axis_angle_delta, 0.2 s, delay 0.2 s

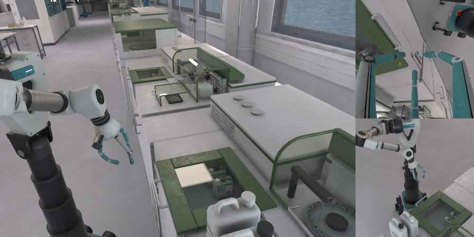R 406 20 1076, 10 30 -95, -92 40 2, 53, tips 0 -33 199, 29 17 199, -29 16 199. Base. Camera 839 -619 1628, -29 84 -47, 95 30 -4

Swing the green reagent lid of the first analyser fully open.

position: -0.9 1.3 -3.6; rotation: 0.56 0.37 -0.74 20.8; gripper: 5.4; thumb: 0.0 0.0 0.0; index: -0.1 0.0 0.0; middle: 0.1 0.0 0.0
base: 0.0 0.0 0.0
